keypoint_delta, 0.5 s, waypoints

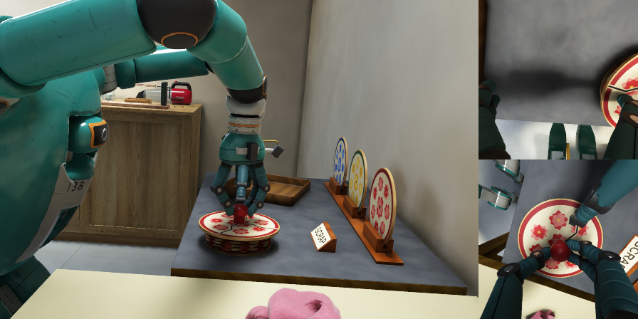R 15 265 839, 0 100 0, 89 0 46, 21, tips 0 -18 145, 12 20 146, -12 20 146. L 23 291 986, -1 100 6, -4 6 -100, 126, tips 0 94 132, 12 -94 134, -12 -94 134. Base. Camera 338, 1 20 98, 100 -6 0

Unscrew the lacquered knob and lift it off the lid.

R502499498537501493464500508t500531483i500476490m500475489 L500501499500501503500499502t500499502i500500500m500500500 B500500500
